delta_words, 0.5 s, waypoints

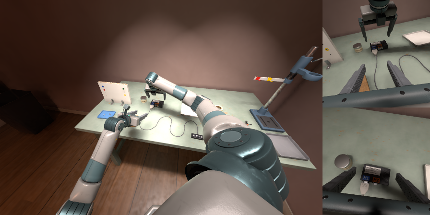R -37 534 754, 8 88 47, 98 2 -20, 128. L -141 523 544, 31 49 82, 93 0 -36, 69. Camera 625, 0 65 76, 100 0 0

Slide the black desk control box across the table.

R right 1 down 12 away 2 tipnear 1 cw 3 tipright 1 L right 5 down 11 away 6 tipnear 1
